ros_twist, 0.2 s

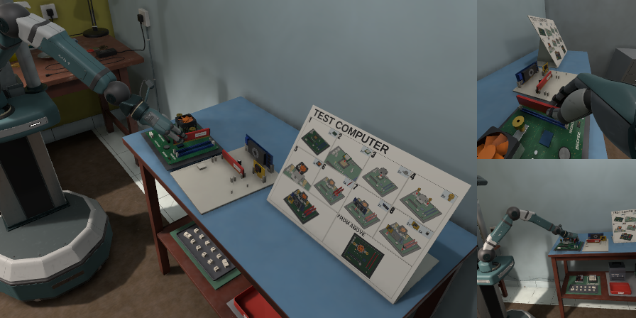R 622 458 81, 6 66 -75, 100 -8 1, 2, tips 16 37 124, 21 55 125, 4 54 125. Base. Camera 1543 -15 735, -64 49 -59, 61 79 0

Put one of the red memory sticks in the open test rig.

twist: {linear: {x: 0.003, y: 0.000, z: -0.025}, angular: {x: -0.01, y: 0.01, z: 0.01}}
gripper: {position: 0.000}
thumb: {thumb_x: 0.000, thumb_y: 0.000, thumb_z: 0.000}
index: {index_x: 0.000, index_y: 0.000, index_z: 0.000}
middle: {middle_x: 0.000, middle_y: 0.000, middle_z: 0.000}
cmd_vel: {linear: {x: 0.000, y: 0.000}, angular: {z: 0.00}}
